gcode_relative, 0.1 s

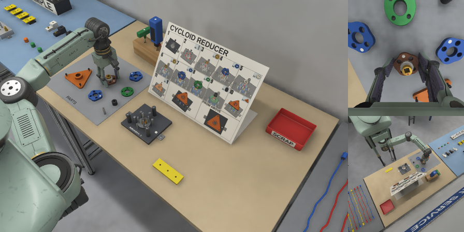R 689 364 20, 0 0 -100, -99 11 0, 57. Base. Camera 198 -431 831, 48 42 -77, 64 -76 -2

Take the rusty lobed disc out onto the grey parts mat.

G91 G1 X0.0 Y0.0 Z0.0 A0.0 B0.0 C0.0 S48.1
